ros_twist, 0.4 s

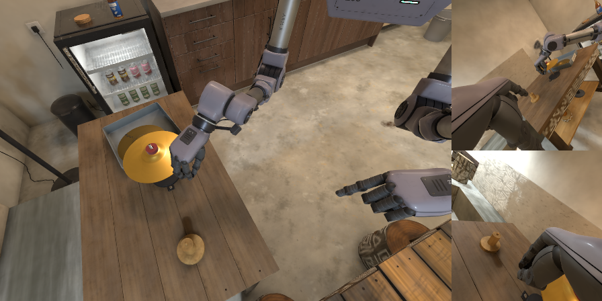R 579 -328 936, 28 -7 -96, 92 -25 29, 6, tips 16 32 124, 21 52 126, 5 56 126, -11 50 122, -28 48 109. L 528 84 1026, 15 -33 -93, -37 86 -36, 71, tips 15 12 123, 26 -104 125, 5 -44 74, -11 -40 66, -27 -37 60. Base. Camera 789 -79 1448, -51 -30 -81, -43 90 -7

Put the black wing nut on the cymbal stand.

right_twist: {linear: {x: -0.028, y: -0.176, z: 0.119}, angular: {x: 0.03, y: 0.02, z: -0.08}}
right_gripper: {position: 0.000}
right_thumb: {thumb_x: 0.000, thumb_y: 0.000, thumb_z: 0.000}
right_index: {index_x: 0.000, index_y: 0.000, index_z: 0.000}
right_middle: {middle_x: 0.000, middle_y: 0.000, middle_z: 0.000}
right_ring: {ring_x: 0.000, ring_y: 0.000, ring_z: 0.000}
right_little: {little_x: 0.000, little_y: 0.000, little_z: 0.000}
left_twist: {linear: {x: 0.000, y: 0.000, z: 0.000}, angular: {x: 0.00, y: 0.00, z: 0.00}}
left_gripper: {position: 0.071}
left_thumb: {thumb_x: 0.000, thumb_y: 0.000, thumb_z: 0.000}
left_index: {index_x: 0.000, index_y: 0.000, index_z: 0.000}
left_middle: {middle_x: 0.000, middle_y: 0.000, middle_z: 0.000}
left_ring: {ring_x: 0.000, ring_y: 0.000, ring_z: 0.000}
left_little: {little_x: 0.000, little_y: 0.000, little_z: 0.000}
cmd_vel: {linear: {x: 0.000, y: 0.000}, angular: {z: 0.000}}
